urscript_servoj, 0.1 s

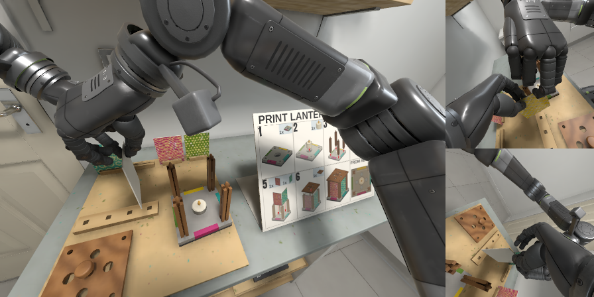R joints 129 17 -73 96 110 -64 -26, 435 112 242, 39 17 -90, -28 96 5, 18, tips 15 30 125, 24 63 126, 6 63 125, -10 40 66, -22 39 60. L joints 122 46 -76 89 131 -82 -20, 486 130 211, -18 -14 -97, -24 97 -10, 0, tips 15 -41 124, 24 -54 125, 7 -52 126, -10 -43 56, -22 -42 51. Torso joints 130. Base. Head -10 21. Camera 216 -15 397, 80 -17 -58, -18 -98 5
servoj([2.2524, 0.2928, -1.2775, 1.6742, 1.9233, -1.1120, -0.4584]) # right
rq_move(207) # right
set_thumb([0.015, 0.030, 0.125]) # right
set_index([0.024, 0.063, 0.126]) # right
set_middle([0.006, 0.063, 0.125]) # right
set_ring([-0.010, 0.040, 0.066]) # right
set_little([-0.022, 0.039, 0.060]) # right
servoj([2.1281, 0.7983, -1.3242, 1.5451, 2.2832, -1.4339, -0.3569]) # left
rq_move(255) # left
set_thumb([0.015, -0.041, 0.124]) # left
set_index([0.024, -0.054, 0.125]) # left
set_middle([0.007, -0.052, 0.126]) # left
set_ring([-0.010, -0.043, 0.056]) # left
set_little([-0.022, -0.042, 0.051]) # left
set_torso([0.130])
set_base([0.000, 0.000, 0.0000])
set_head([-0.1819, 0.3699])

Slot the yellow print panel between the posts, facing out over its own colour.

servoj([2.2331, 0.2971, -1.2739, 1.6770, 1.9234, -1.1046, -0.4827]) # right
set_ring([-0.009, 0.040, 0.066]) # right
set_little([-0.021, 0.038, 0.060]) # right
set_thumb([0.016, -0.058, 0.118]) # left
set_index([0.023, -0.047, 0.123]) # left
set_middle([0.006, -0.043, 0.120]) # left
set_ring([-0.011, -0.042, 0.056]) # left
